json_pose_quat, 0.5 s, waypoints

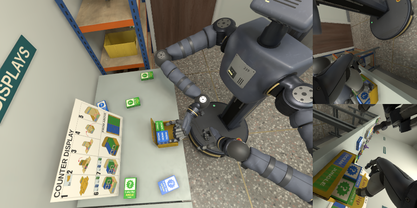R 514 81 109, 91 -25 -32, 26 96 1, 48, tips 15 3 124, 15 90 126, 6 44 74, -10 41 65, -22 39 59. L 384 178 70, 64 -29 -71, 69 63 36, 43, tips 15 -7 124, 15 -86 126, 6 -43 74, -10 -40 66, -22 -39 59. Base. Camera 595 310 829, -10 -49 -87, -92 37 -11
{"right": {"position": [0.514, 0.081, 0.109], "rotation": [0.576, 0.110, 0.806, -0.074], "gripper": 0.048, "thumb": [0.015, 0.003, 0.124], "index": [0.015, 0.090, 0.126], "middle": [0.006, 0.044, 0.074], "ring": [-0.010, 0.041, 0.065], "little": [-0.022, 0.039, 0.059]}, "left": {"position": [0.384, 0.178, 0.070], "rotation": [0.381, 0.428, 0.819, 0.021], "gripper": 0.043, "thumb": [0.015, -0.007, 0.124], "index": [0.015, -0.086, 0.126], "middle": [0.006, -0.043, 0.074], "ring": [-0.010, -0.040, 0.066], "little": [-0.022, -0.039, 0.059]}, "base": [0.000, 0.000, 0.000]}

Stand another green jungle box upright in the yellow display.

{"right": {"position": [0.517, -0.018, 0.139], "rotation": [0.419, 0.109, 0.900, -0.047], "gripper": 0.049, "ring": [-0.010, 0.041, 0.066], "little": [-0.021, 0.039, 0.060]}, "left": {"position": [0.384, 0.178, 0.071], "rotation": [0.381, 0.428, 0.819, 0.022], "index": [0.015, -0.087, 0.126], "ring": [-0.010, -0.041, 0.065], "little": [-0.021, -0.039, 0.059]}, "base": [0.000, 0.000, -0.001]}
